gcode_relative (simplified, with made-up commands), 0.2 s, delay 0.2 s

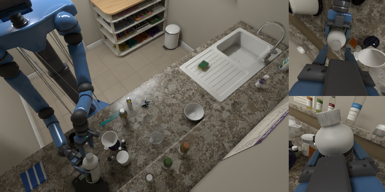R 777 -128 168, 89 46 2, 40 -79 47, 90. L 716 -85 287, 39 -32 -86, -36 81 -46, 56. Base. Camera 1105 78 1215, -43 28 -86, 60 80 -4

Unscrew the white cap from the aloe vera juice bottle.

T1 G91 G1 X0.0 Y0.0 Z0.0 A0.0 B0.0 C0.0 S84.3
T2 G91 G1 X5.7 Y-4.4 Z-11.4 A-0.3 B0.7 C-0.4 S56.1
